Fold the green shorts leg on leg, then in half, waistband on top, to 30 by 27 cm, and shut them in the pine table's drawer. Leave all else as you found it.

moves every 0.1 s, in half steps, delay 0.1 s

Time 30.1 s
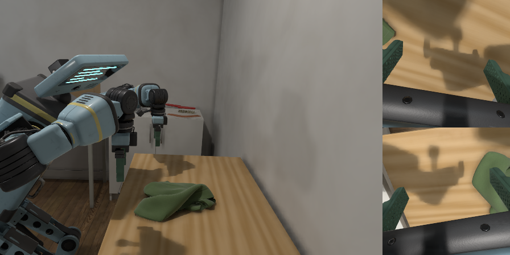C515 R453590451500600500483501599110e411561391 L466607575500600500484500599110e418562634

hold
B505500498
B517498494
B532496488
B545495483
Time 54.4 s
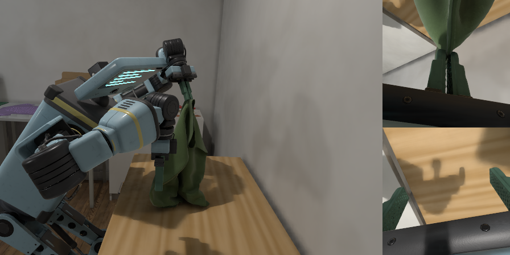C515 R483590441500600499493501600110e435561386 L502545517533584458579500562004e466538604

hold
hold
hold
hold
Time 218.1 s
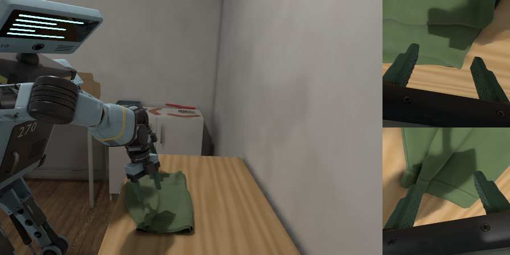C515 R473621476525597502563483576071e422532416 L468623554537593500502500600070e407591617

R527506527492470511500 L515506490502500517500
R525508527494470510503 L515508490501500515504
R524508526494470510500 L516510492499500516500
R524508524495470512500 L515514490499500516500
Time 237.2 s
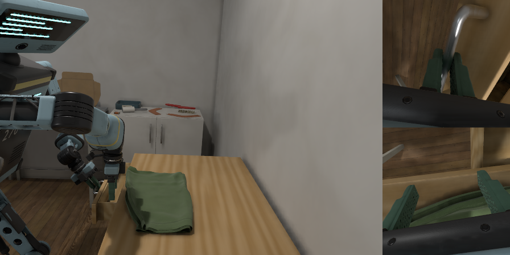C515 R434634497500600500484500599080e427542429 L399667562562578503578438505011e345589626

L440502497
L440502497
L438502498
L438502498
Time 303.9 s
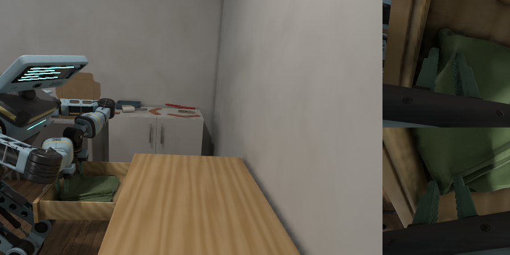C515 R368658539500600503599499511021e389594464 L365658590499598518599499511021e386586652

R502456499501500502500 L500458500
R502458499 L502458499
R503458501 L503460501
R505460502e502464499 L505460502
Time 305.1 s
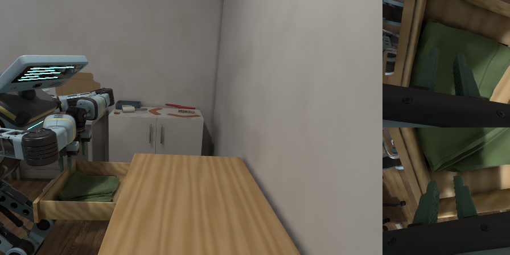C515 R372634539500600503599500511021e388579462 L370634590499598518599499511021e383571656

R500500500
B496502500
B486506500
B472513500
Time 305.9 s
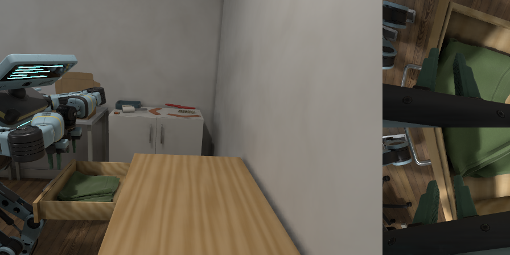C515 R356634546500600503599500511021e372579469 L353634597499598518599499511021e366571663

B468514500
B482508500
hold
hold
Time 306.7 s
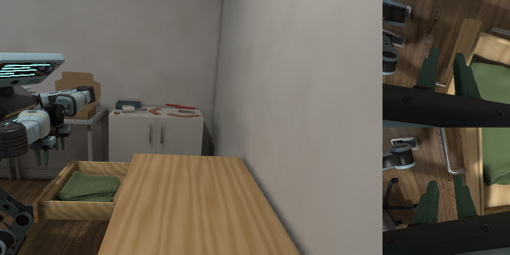C515 R341634552500600503599500511021e357579475 L338634603499598518599499511021e352571669

hold
R485518501502500499493
R468538503502500499488
R468546503503500501500
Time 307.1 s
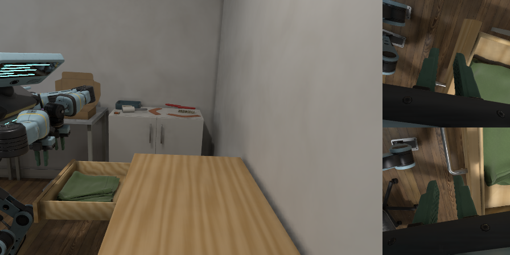C515 R340635552500600504599500511017e357580475 L338634603499598518599499511021e352571669

R478546505
R485550506504500498500
R489552505503500496500
R493554504503500496500
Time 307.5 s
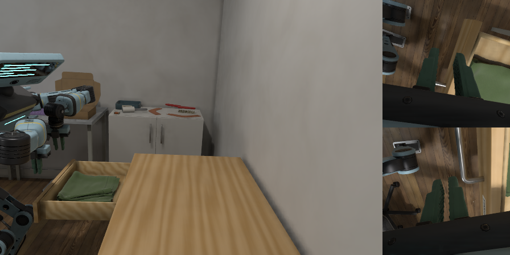C515 R334646554500600506599499511008e358588477 L338634603499598518599499511021e352571669

R497554504502500495503e499530507
R500554504502500495503e499528507
R500554504502500495495
R501554502500500496500
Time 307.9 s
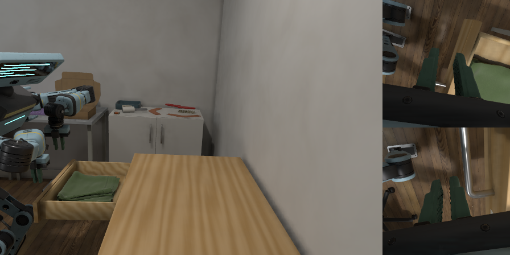C515 R333658555503600507599496511011e358595478 L338634603499598518599499511021e352571669

R503550501500500496500
R503530501
hold
R500500500
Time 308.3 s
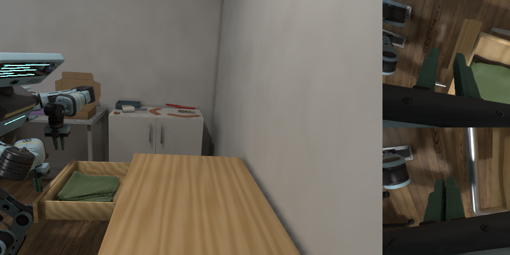C515 R334668555506600507599493510003e357602479 L338634603499598518599499511021e352571669

hold
R500500500
R506500499499500498500
R512500501500500496500
R514500502
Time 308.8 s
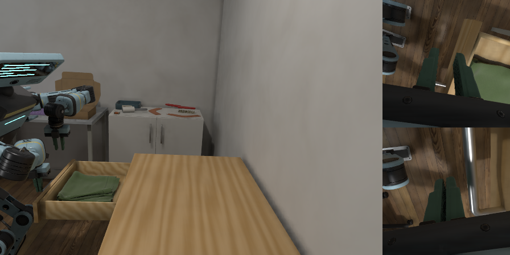C515 R335668555507599507599492510003e357602479 L338634603499598518599499511021e352571669

R513500500499502498500
R516500501499502498500
R519500502501500497500
R521500501500500496500
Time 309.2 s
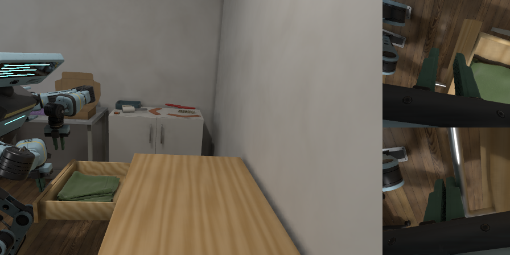C515 R338668555509599507599490510002e357601479 L338634603499598518599499512021e352571669

R527500500499500494500
R534500501499500494500e502488499
R538502500501500493500e501486497
R543502500500500491500
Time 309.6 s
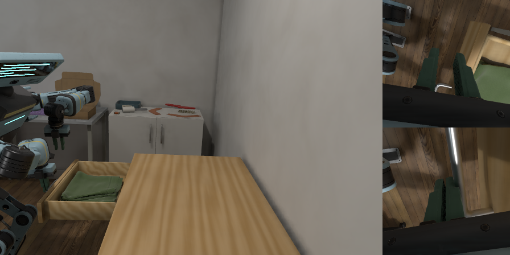C515 R343668556513599507599487510002e357600479 L338634603499598518599499511021e352571669

R545502500500500491500
R550502501499500489500
R554502499499500489500
R556502500499500489500
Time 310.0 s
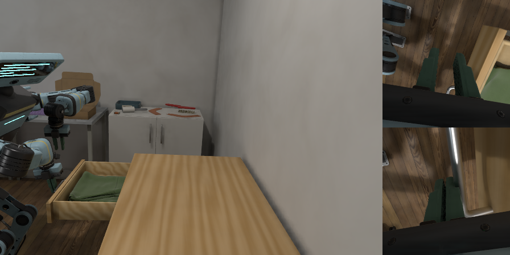C515 R353668556519598507597480510002e357598478 L338634603499598518599499512021e352571669

R555502501499502489500
R554502499501500488500
R554502499501500488500
R554502499499502489500e505490504
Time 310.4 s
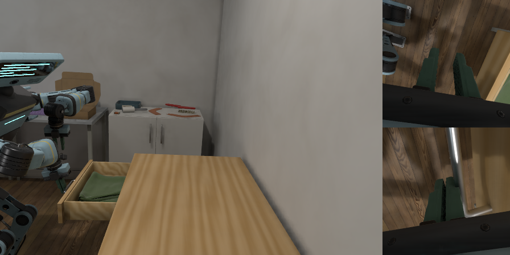C515 R364668557527596508596473510002e357597478 L338634603499598518599499511021e352571669

R555502501499500489500
R556502500499500489500
R556500500499500489500
R554502499499500489500
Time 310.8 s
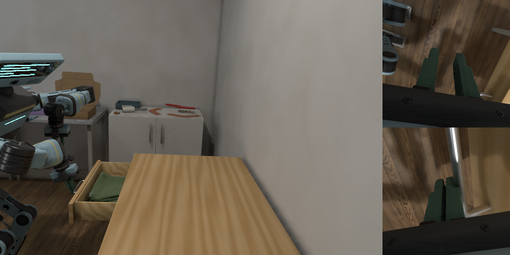C515 R375669557533594507594466510002e358596479 L338634603499598518599499511021e352571669

R555502501499502489500
R554502499500502491500
R555500501500500491500
R555502501500500491500e504494507
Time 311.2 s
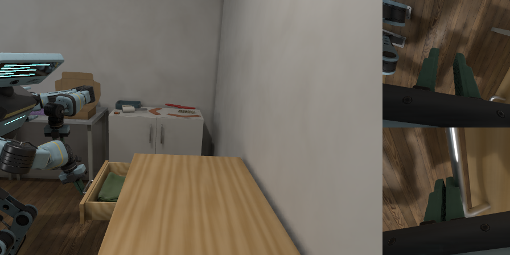C515 R386669558540592507591460510002e358596480 L338634603499598518599499511021e352571669

R555502501500500491500
R554500499500500491500
R552500500500500491500
R554502499499502489500
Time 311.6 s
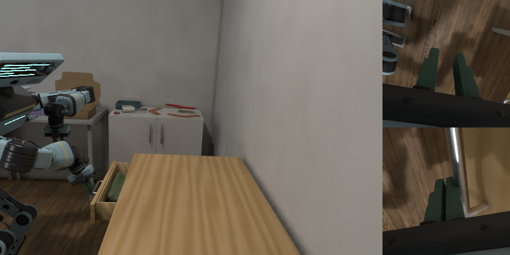C515 R397669558545589507589455510002e359596482 L338634603499598518599499512021e352571669

R554502499499502489500
R549502499500500491500
R543500500499500494500
R537500501500500496500
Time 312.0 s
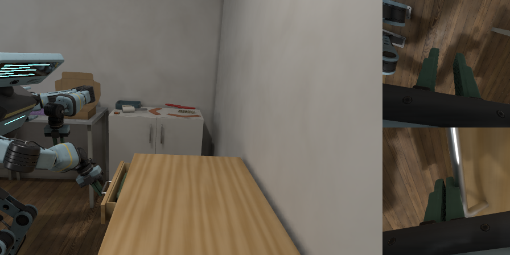C515 R407670559551586506585449510002e360597485 L338634603499598518599499511021e352571669

R532500501500500496500
R525500501
R522500500
R520500499
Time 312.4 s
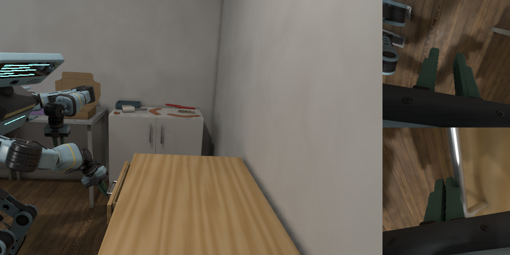C515 R413670559552585506584447509002e360597487 L338634603499598518599499511021e352571669

R516500501e503492505
hold
R504498500
hold
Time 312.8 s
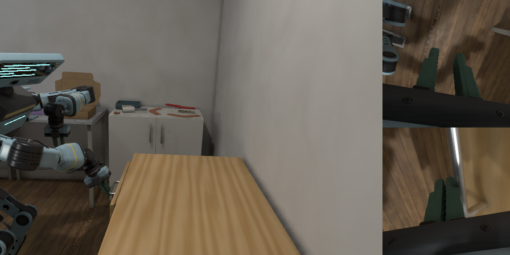C515 R416670559552585506584447510002e361597488 L338634603499598518599499511021e352571669

hold
R504498500
R509500500
R511500499
R511498499
R511498499
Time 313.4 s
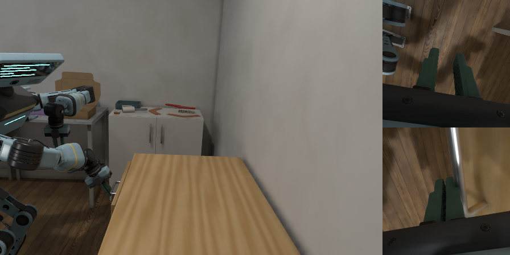C515 R417670559552585506584447510002e361597489 L338634603499598518599499512021e352571669

R511498499
R511500499
R513498500
R513498498
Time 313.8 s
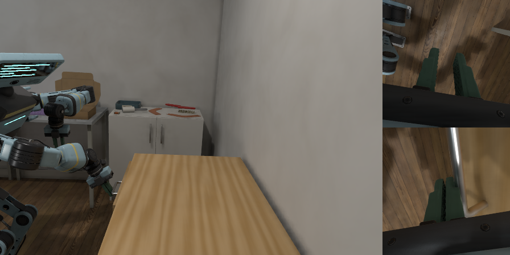C515 R419670560552585506584447510002e361597489 L338634603499598518599499512021e352571669

R511500499
R511498499
R511498499
R513498498
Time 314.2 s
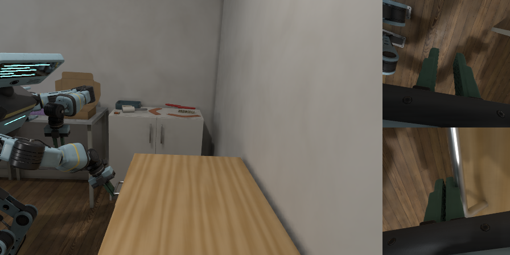C515 R421670560552585506584447510002e361597490 L338634603499598518599499512021e352571669

R513498498
R511498499
R511498499
R513498498
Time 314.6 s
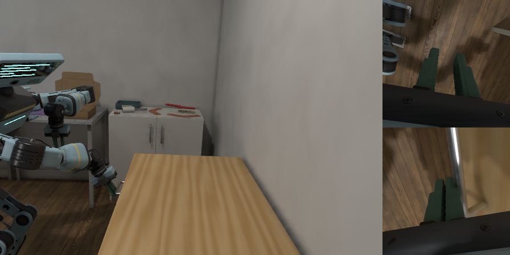C515 R423670560552585506585447510002e361597491 L338634603499598518599499511021e352571669

R513498498
R513498498
R513498498
R511498499
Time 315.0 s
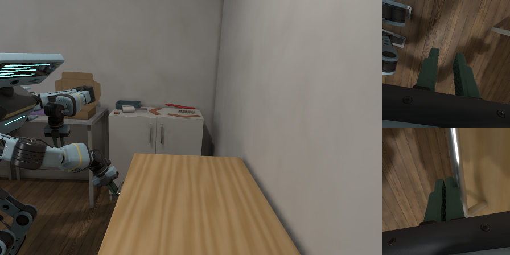C515 R425670560552585506584447510002e362597492 L338634603499598518599499511021e352571669

R511498499
R513498498
R513498498
R517500498
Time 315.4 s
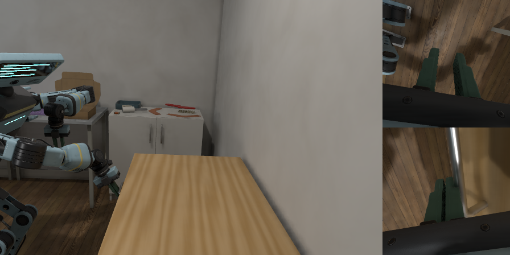C515 R426670560552585506585448510001e362597493 L338634603499598518599499511021e352571669

R502500499
hold
hold
hold
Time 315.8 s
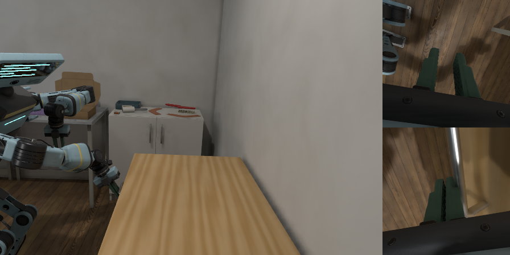C515 R426670560552585506584447509002e362597493 L338634603499598518599499511021e352571669

hold
hold
R478494496
R452488493500500500508 L500500500500500500511
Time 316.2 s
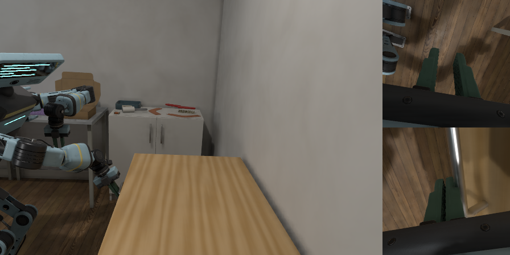C515 R426670560553585506584447509003e362597493 L338634603499598518599499512021e352571669

R440486493499500503500
R443482493500500504520 L500500500500500500521
R448474491501500506500
R452468489499500507515 L500500500500500500511
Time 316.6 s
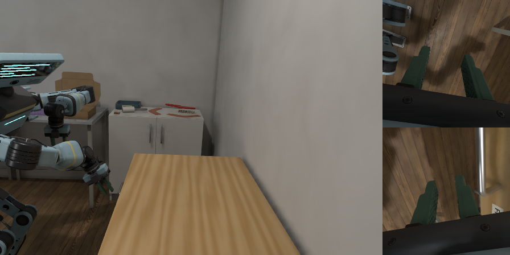C515 R413666558551586506585449509025e360595486 L338634603499598518599499511043e352571669

R451464487499500507500
R452460486499500507515e493468474 L500500500500500500511
R457458486500500509500
R460460487500500509515 L500500500500500500511
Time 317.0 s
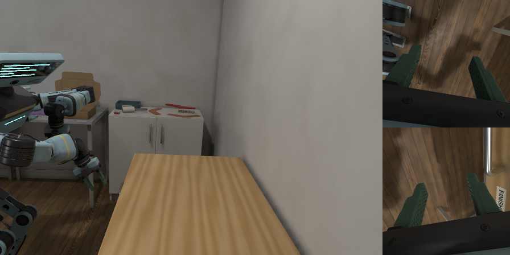C515 R403657555547588506588453510054e359590480 L338634603499598518599499511065e352571669

R461460486500500509500
R461458486498500510514 L500500500500500500511
R463456485498500510500
R463454485500500509514 L500500500500500500511
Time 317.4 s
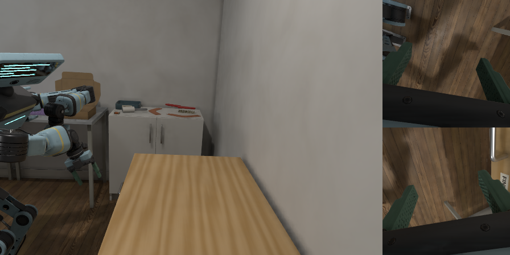C515 R394648552541591506591459510082e357584475 L338634603499598518599499511087e352571669

R465454484500500509500
R467454483498500510514 L500500500500500500512
R469450482498500510500e487466480
R472452485500500509500e487468484
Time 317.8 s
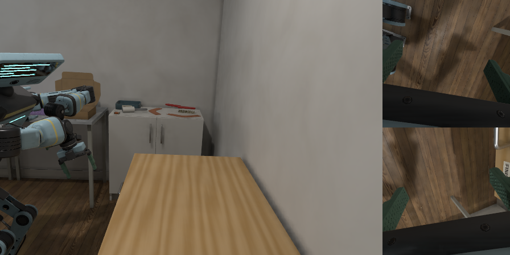C515 R386637548535594505593465510110e354578470 L338634603499598518599499511110e352571669

R484470490
hold
R499504498
hold
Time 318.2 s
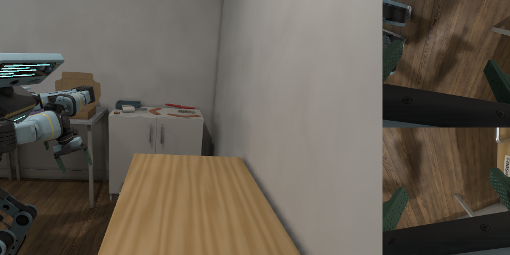C515 R383632546532595506594468510110e353574467 L338634603499598518599499511110e352571669

hold
hold
hold
hold
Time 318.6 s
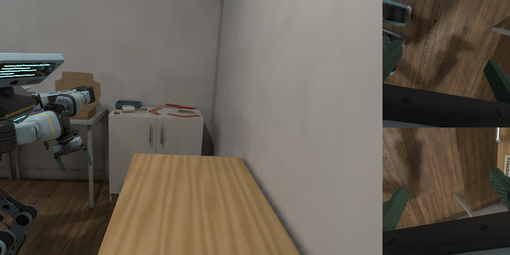C515 R383632546532595505594468510110e353574467 L338634603499598518599499511110e352571669

hold
hold
hold
hold
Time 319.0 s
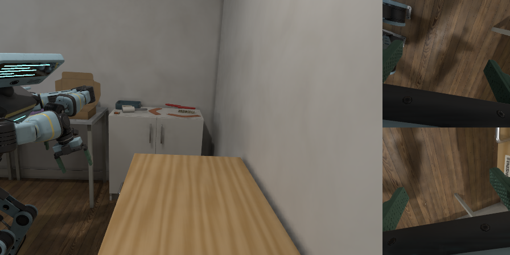C515 R383632546532595505594468510110e353574467 L338634603499598518599499511110e352571669

done
